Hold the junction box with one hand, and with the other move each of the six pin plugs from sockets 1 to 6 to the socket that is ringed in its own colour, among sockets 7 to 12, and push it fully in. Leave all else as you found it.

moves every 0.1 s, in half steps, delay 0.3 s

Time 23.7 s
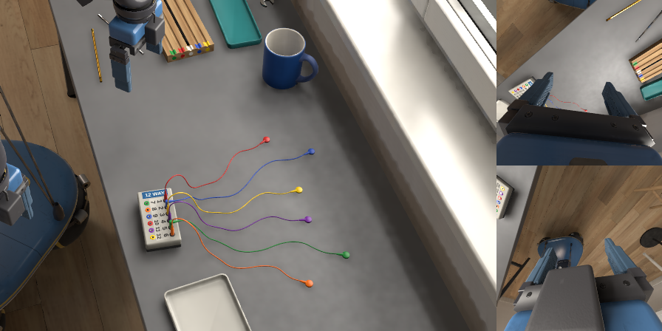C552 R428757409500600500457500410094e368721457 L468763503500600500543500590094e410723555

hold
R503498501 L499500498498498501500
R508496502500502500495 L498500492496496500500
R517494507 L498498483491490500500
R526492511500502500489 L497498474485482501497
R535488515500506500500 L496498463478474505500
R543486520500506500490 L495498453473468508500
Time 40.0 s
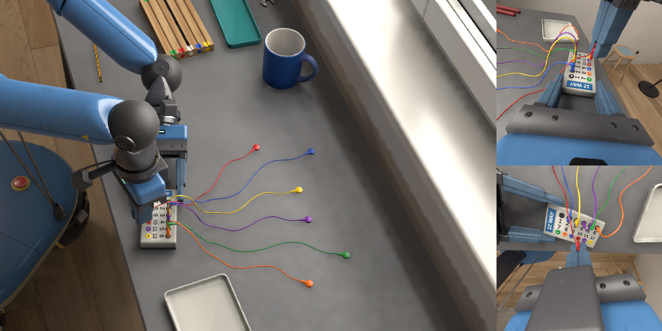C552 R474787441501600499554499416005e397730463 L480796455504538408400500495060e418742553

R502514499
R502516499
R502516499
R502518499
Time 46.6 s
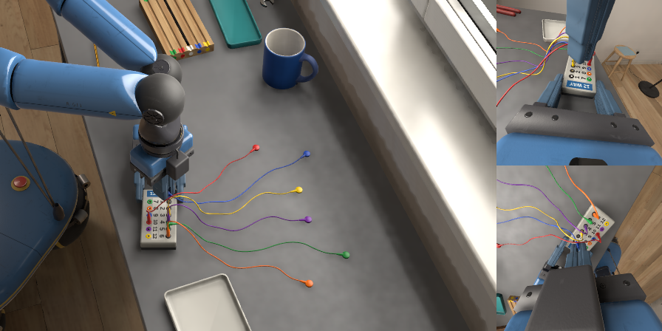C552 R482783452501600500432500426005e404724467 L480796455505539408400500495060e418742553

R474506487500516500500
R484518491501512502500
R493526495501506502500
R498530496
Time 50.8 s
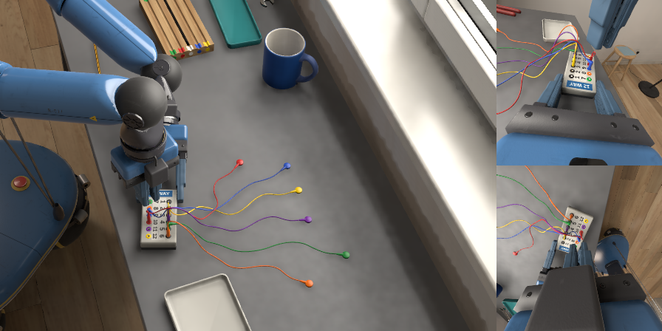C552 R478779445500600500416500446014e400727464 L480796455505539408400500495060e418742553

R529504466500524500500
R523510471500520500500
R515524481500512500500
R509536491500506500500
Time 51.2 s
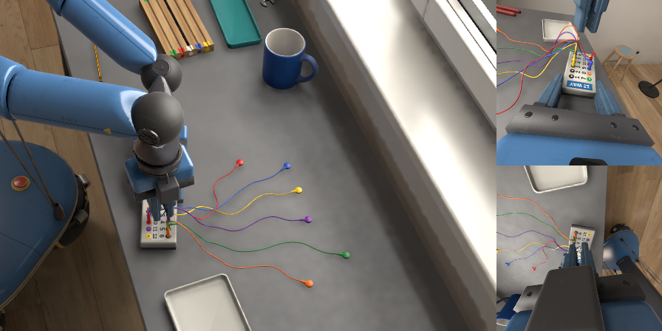C552 R484779437500600500407500464011e407718459 L480796455505539408400500495060e418742553

R505542497
R502542499
R502534499
R502524499
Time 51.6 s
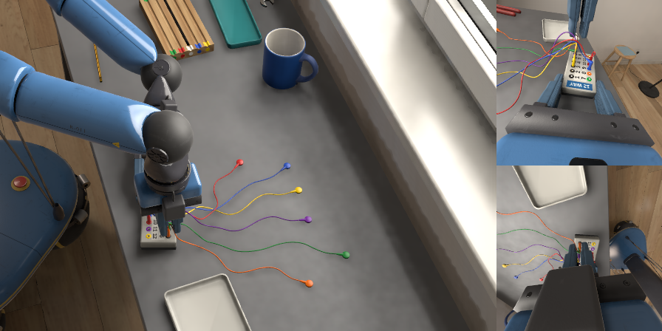C552 R486785434500600500405500470011e410714457 L480796455505539408400500495060e418742553

hold
hold
R502502499500500500489
hold
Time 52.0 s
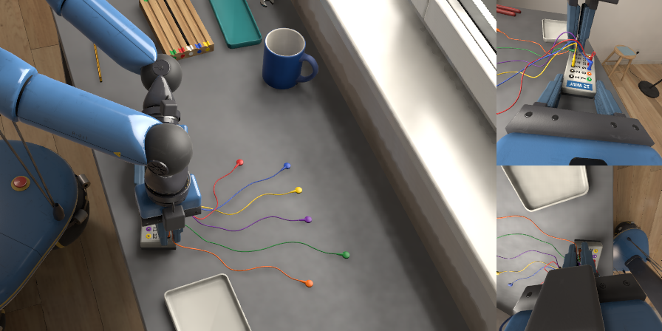C552 R486791434500600500405500470011e412712457 L480796455505539408400500495060e418742553

hold
hold
hold
hold
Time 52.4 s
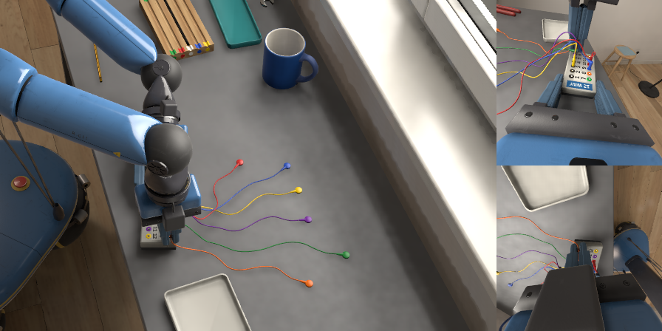C552 R486791435500600500405500470005e412712457 L480796455505539408400500495060e418742553

R502500499
R504494498
R504490498
R504486498
R502486499
R502490499
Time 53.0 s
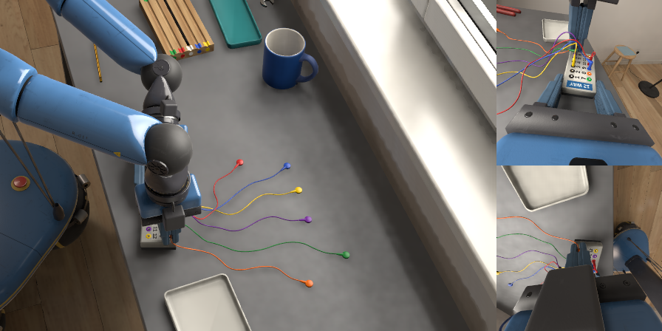C552 R486790434500600500405500470004e412712457 L480796455504539408400500495060e418742553

R502494499
R502494499
hold
hold
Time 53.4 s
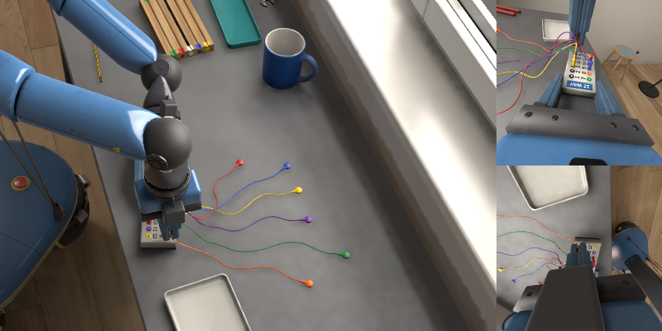C552 R486787434500600500405500470004e411713457 L480796455505539408400500495060e418742553

hold
hold
R502492499
R502482499500498500500
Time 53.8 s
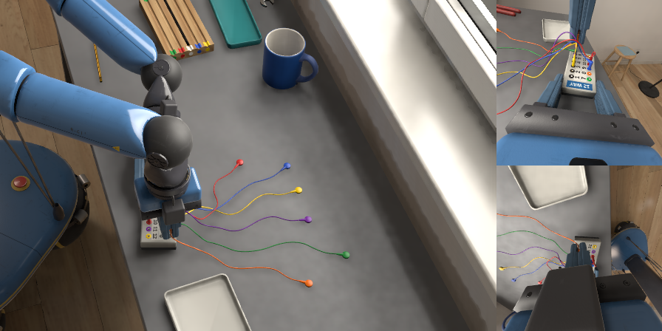C552 R486787435500600500405500470004e411714457 L480796455505539408400500495060e418742553

R500474500500490500500
R499470503500480500500
R499476507501464502500
R500486512501448502500
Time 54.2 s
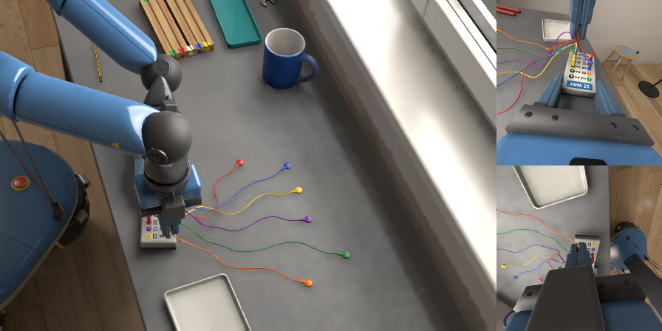C552 R486782435500600500406500466004e410715457 L480796455505539408400500495060e418742553

R500494516500434500500
R496502518500422500500
R494504522500414500500
R493502524500408500500
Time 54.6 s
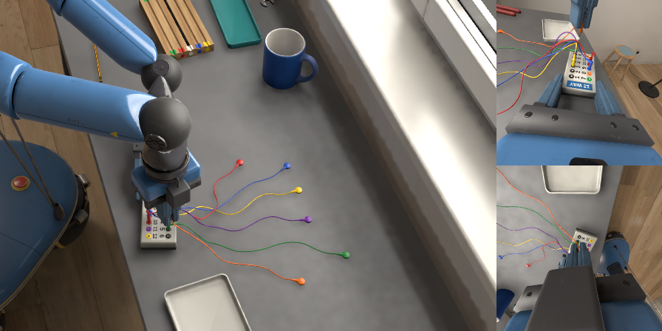C552 R485779437500600500421500439004e409717458 L480796455505539408400500495060e418742553

R491502525500402500500
R491502525501400502500
R489502526499402503500
R488502525500404500500
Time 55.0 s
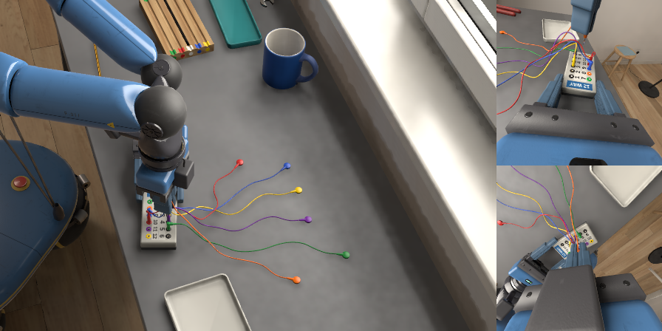C552 R483779442501600500476500403004e406721461 L480796455505539408400500495060e418742553

R487502523500410500500
R488504520500418500500
R491506516500430500500
R492510514501442502500
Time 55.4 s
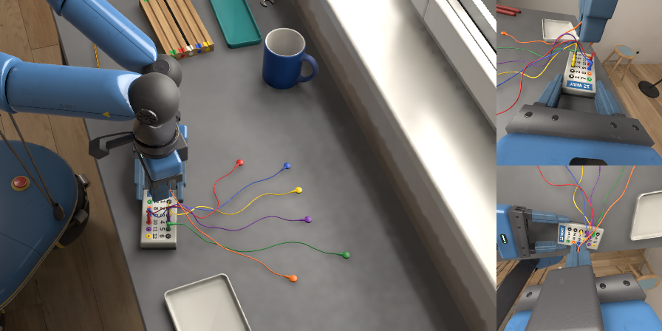C552 R480779449500600500556500417004e402726465 L480796455505539408400500495060e418742553

R493516508501458502500
R496526505500474500500
R499530503500488500500
R502530499
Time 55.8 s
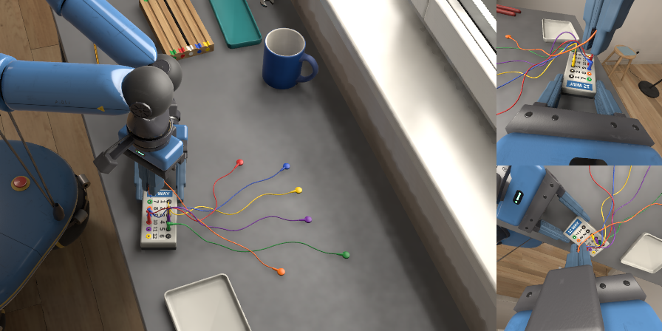C552 R478780452500600500586500449004e400728467 L480796455505539408400500495060e418742553

R504524498
R502516499
R502508499
hold
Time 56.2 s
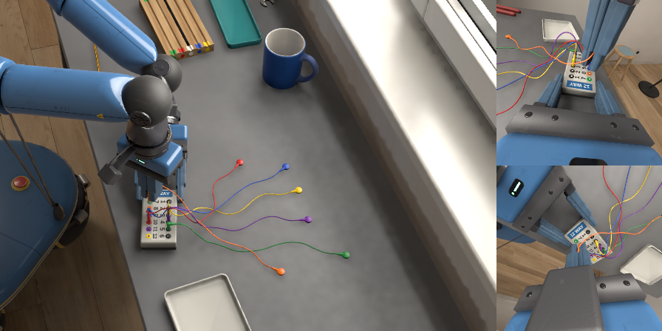C552 R477786452500600500589500454004e399729467 L480796455505539408400500495060e418742553

hold
R503502496
R503504496
R501504497
R501504497
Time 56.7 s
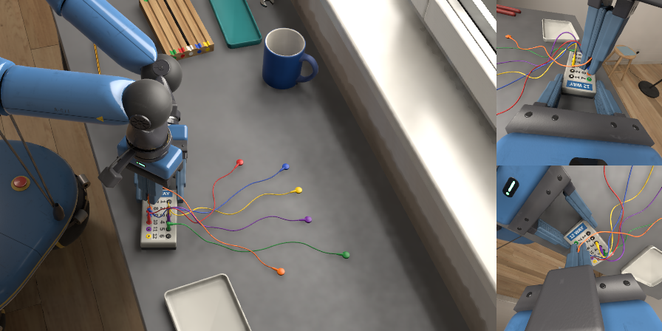C552 R477787452500600500589500454004e399729467 L480796455505539408400500495060e418742553

R501506497
R502510499
R502512499
R502514499
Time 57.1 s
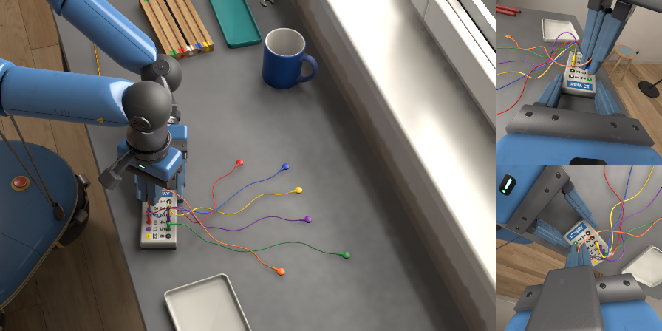C552 R477788452500600500589500454004e399729467 L480796455505539408400500495060e418742553

R502516499
R502516499
R500518500
R500520500
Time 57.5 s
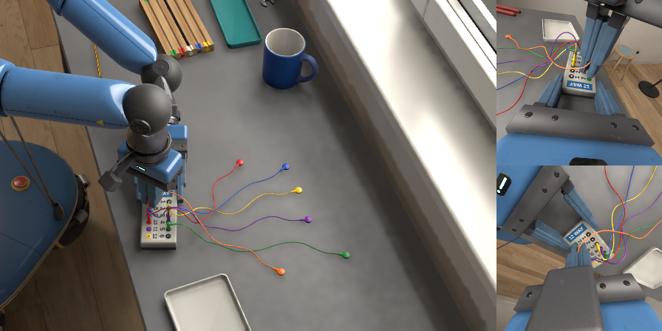C552 R477790452500600500589500454004e399728467 L480796455505539408400500495060e418742553

R500516500 L498520501
hold
hold
R501508497
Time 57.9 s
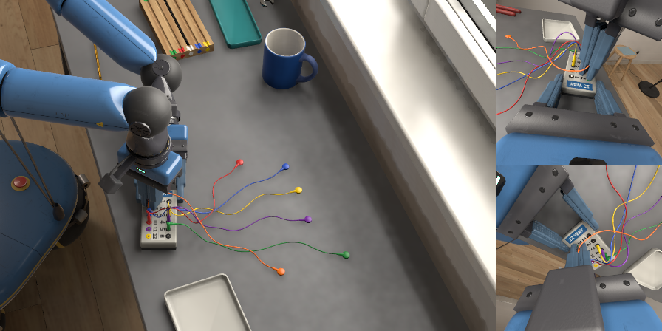C552 R477791452500600500589500454004e399729467 L480796455505539408400500495060e418742553

R501504497501500502510
R502504499500500500505
hold
L498518501
R502500499
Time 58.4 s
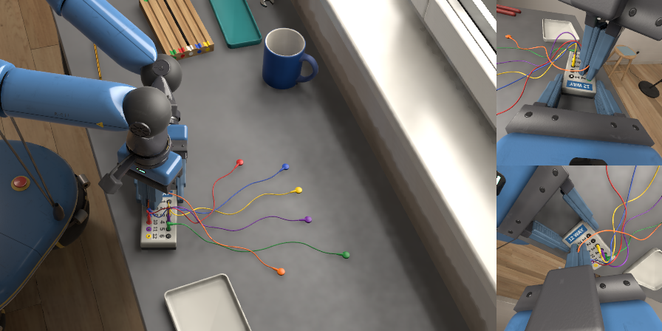C552 R477791452500600500589500454004e399729467 L480796455505539408400500495060e418742553

R502492499
R502482499
R501468497
R503458496
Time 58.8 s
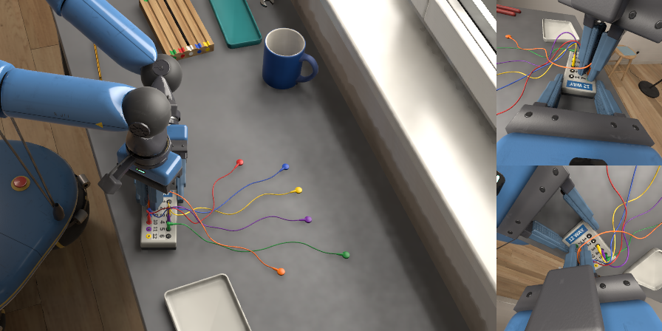C552 R477791452500600500589500454009e399729467 L480796455505539408400500495060e418742553

R507458487501498502500
R510464476501496502500
R513478466498494501500
R515492460495494503500
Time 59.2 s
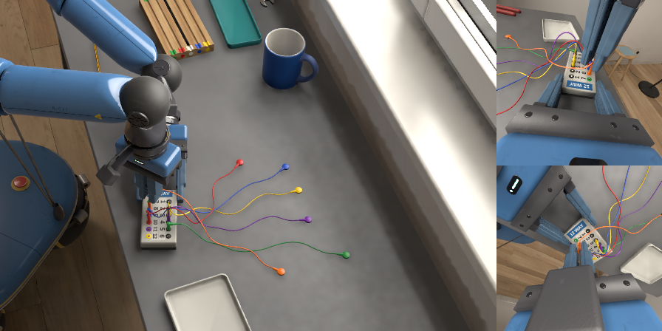C552 R477783452500600500589499454009e399728467 L480796455505539408400500495060e418742553

R516498455488494507500
R518500454482494510500
R516502459480494509500
R514508467481494508500
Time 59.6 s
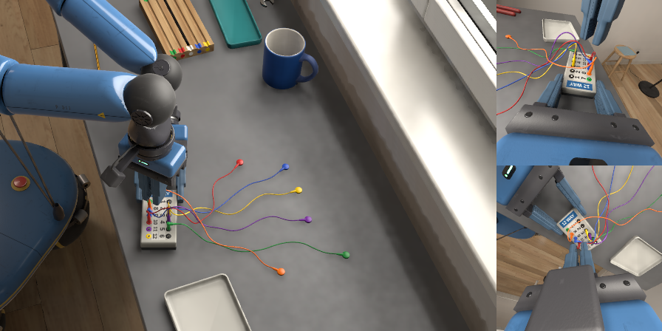C552 R479779445499600498590500457009e402725464 L480796455505539408400500495060e418742553

R509522479487496505500
R505532488492498502500
R502540495
R504540498
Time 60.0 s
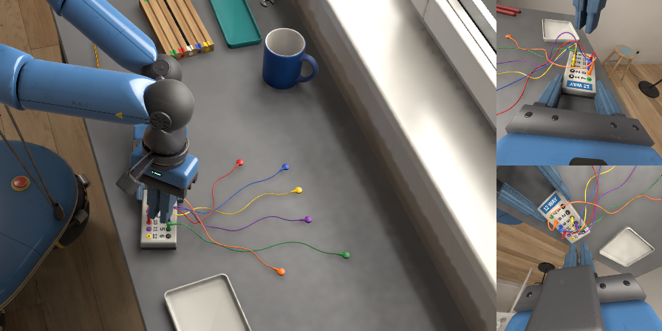C552 R483780436493598483592500462009e410717463 L480796455505539408400500495060e418742553

R503532501
R503520501
R505512504
R508506510
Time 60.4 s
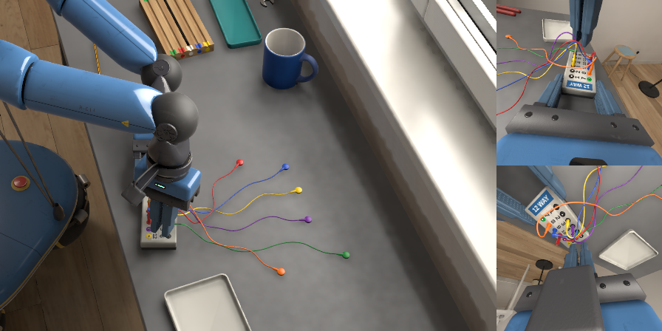C552 R483787435492598481593500463009e411716463 L480796455505539408400500495060e418742553

R506504511
R507502508
hold
hold
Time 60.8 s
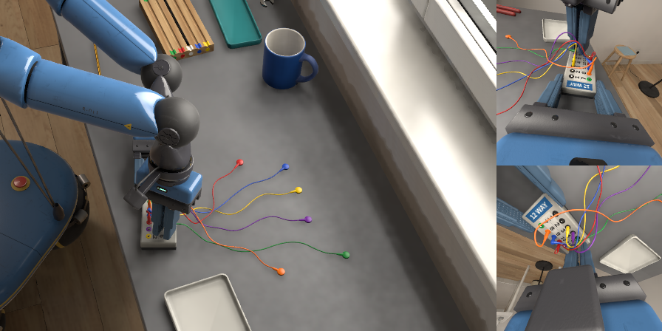C552 R483790436492598481593500462009e412714464 L480796455505539408400500495060e418742553

R502502499500500500491
hold
hold
hold
hold
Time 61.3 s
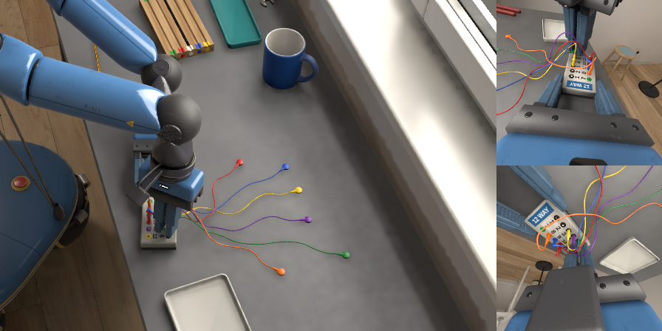C552 R484790438493598480593499462009e412714464 L480796455505539408400500495060e418742553

hold
hold
hold
R502500499
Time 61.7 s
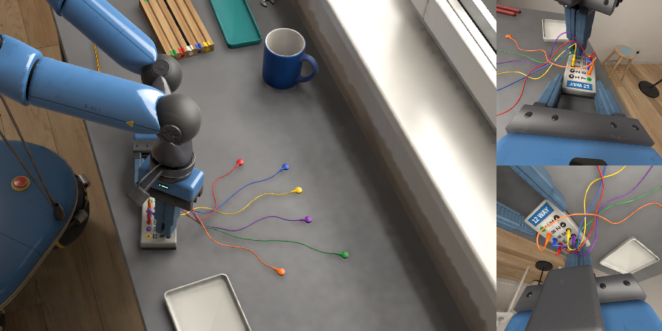C552 R484790438493598480593499462005e412714464 L480796455505539408400500495060e418742553

R502494499
R502490499
R502486499
R502486499
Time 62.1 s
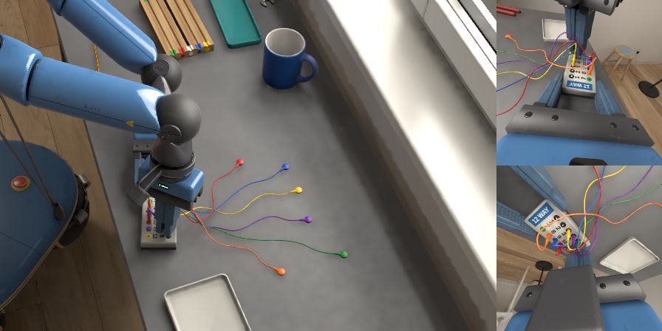C552 R484789438493598480593499462005e412714464 L480796455505539408400500495060e418742553

R502488499
R502492499
R502496499
R502500499501500502500
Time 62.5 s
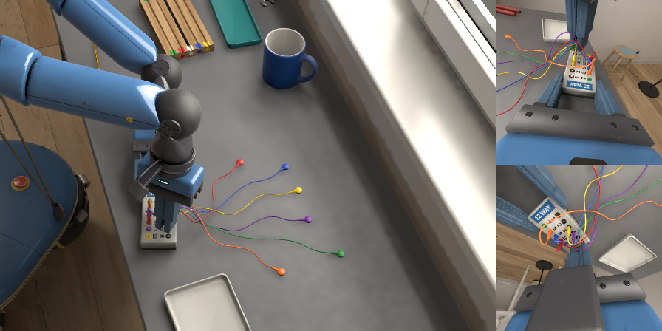C552 R484786438493598480593499462005e412715464 L480796455505539408400500495060e418742553

hold
hold
R501502497
R501496497
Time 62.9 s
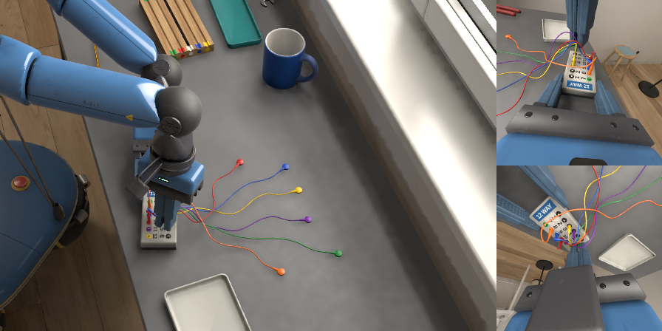C552 R484785438492598481593500462005e411715464 L480796455504539408400500495060e418742553

R502488499
R502478499500504500500
R501468502500508500500
R497464504500520500500
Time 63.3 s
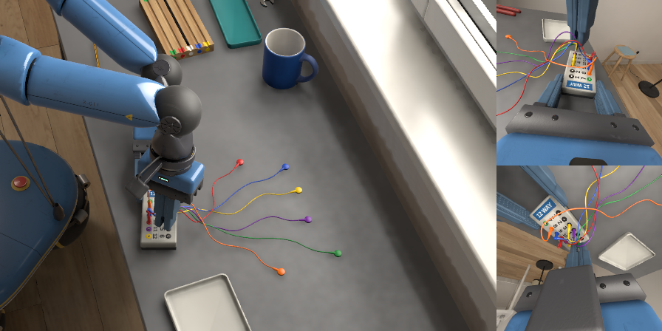C552 R484784438492598481593500462005e411716464 L480796455504539408400500495060e418742553

R493468508500536500500
R492480514501552502500
R489492517501564502500
R487500523500574500500
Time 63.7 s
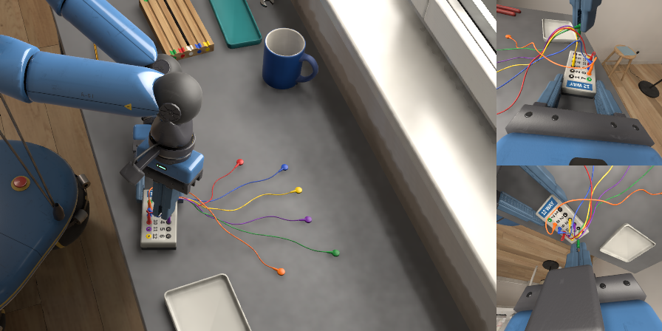C552 R483776439490598482585499448005e411716465 L480796455504539408400500495060e418742553

R485502527500582500500
R483502527501590502500
R486502528501594502500
R489502529500594500500
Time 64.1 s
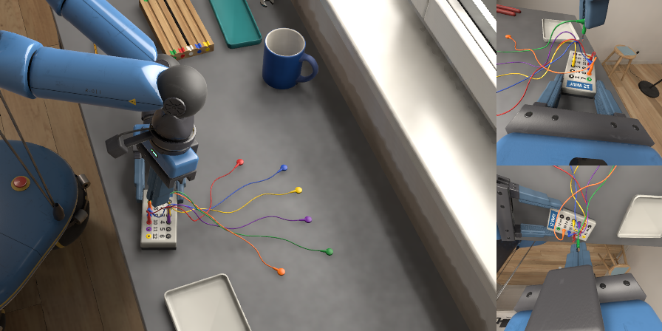C552 R480775443483598489552499415005e412715465 L480796455504539408400500495060e418742553

R489502529500592500500
R488502527500590500500
R491502525500584500500
R494504522501574502500
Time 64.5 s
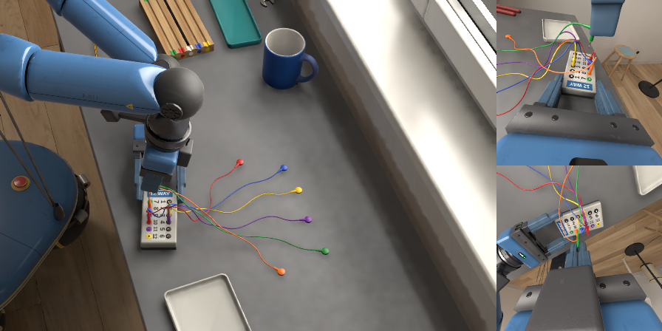C552 R477775450480598503484499401005e411716464 L480796455504539408400500495060e418742553

R496506518501564502500
R498514513500550500500
R498528508500534500500
R500534504502518499500
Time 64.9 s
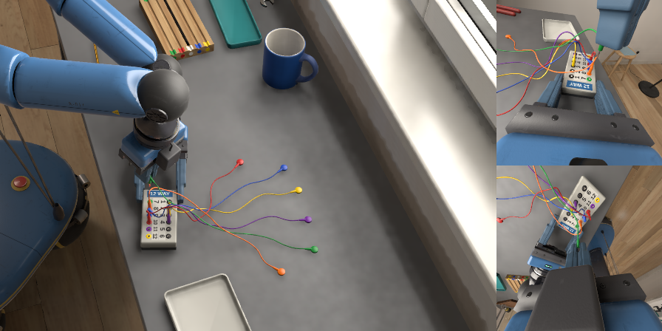C552 R474775455484598514430499428005e406721464 L480796455504539408400500495060e418742553

R503538501502508499500
R504536498500502500500
R503526496
R504516495
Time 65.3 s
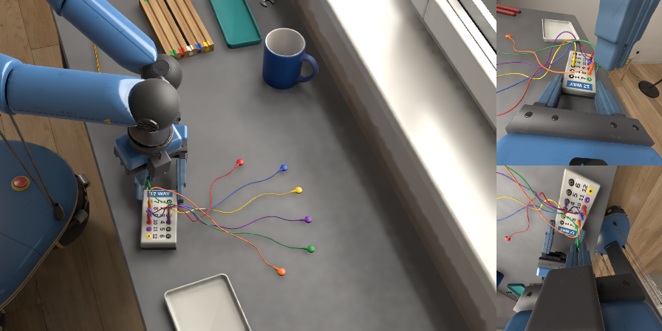C552 R474782457488598518416500446005e403725464 L480796455505539408400500495060e418742553

R505508493
R506502490
R504502491
R503502494
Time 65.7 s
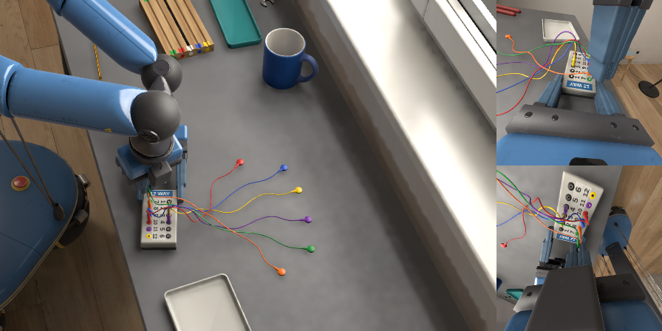C552 R474786457488598517416499446005e404724464 L480796455505539408400500495060e418742553

hold
hold
hold
R502502499
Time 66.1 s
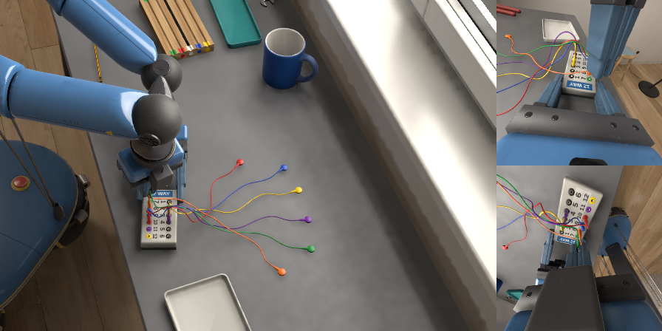C552 R475786456488598517416499446005e404723463 L480796455505539408400500495060e418742553

hold
R503504501
hold
R502506499
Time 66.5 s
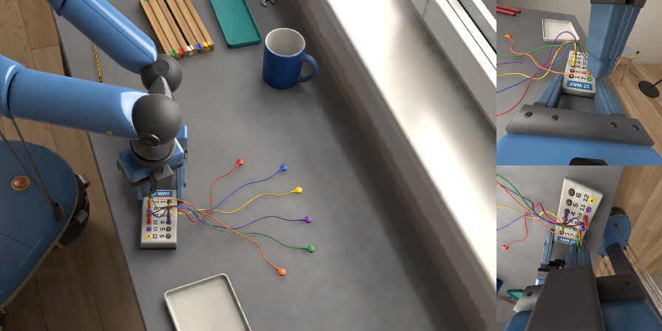C552 R475786456488598517416499446005e404723463 L480796455505539408400500495060e418742553

R502510499
R502514499
R501514497
R499516498
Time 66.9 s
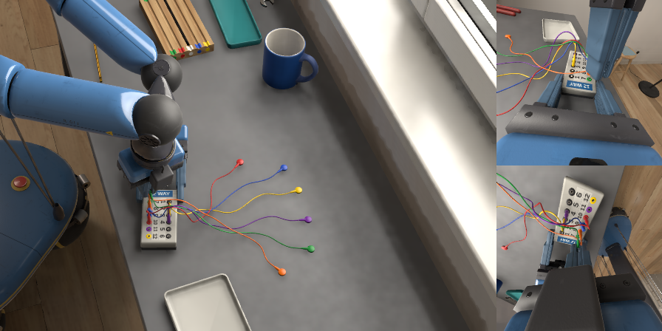C552 R475787456488598517416500446005e404723464 L480796455505539408400500495060e418742553

R499516498
R499518498
R499522498 L498520501
hold
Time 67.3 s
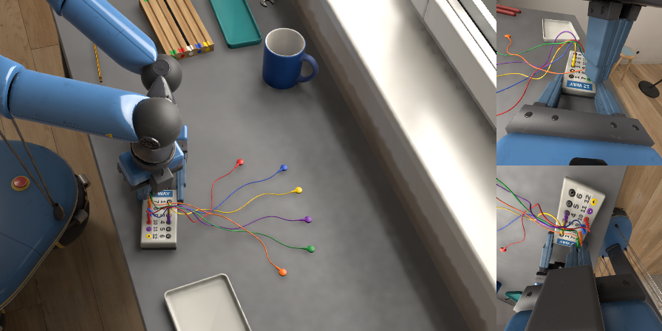C552 R475789456489598517416500446005e404723464 L480796455505539408400500495060e418742553

hold
hold
hold
R499508498
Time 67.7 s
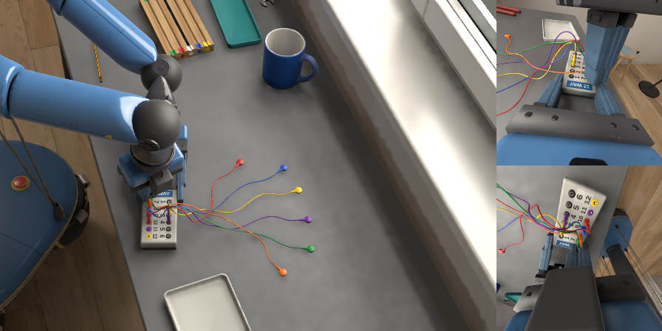C552 R475790456489598517416500446005e404723463 L480796455505539408400500495060e418742553

R499504498501500502510
R499502498501500502505
hold
L498518501
